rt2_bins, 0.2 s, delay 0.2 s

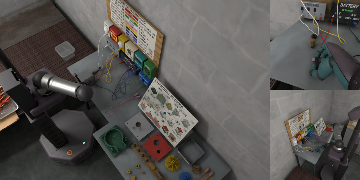R 375 34 -1, 7 55 -83, 100 -5 5, 11, tips 18 28 106, 17 66 108, 6 44 74, -10 40 66, -21 39 60. Base. Camera 27 -1000 1634, 32 39 -87, 79 -61 1

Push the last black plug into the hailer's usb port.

0 128 126 128 128 128 138 225 128 128 128 128 128 128 128 128 128 128 128 128 128 128 128 128 128 128
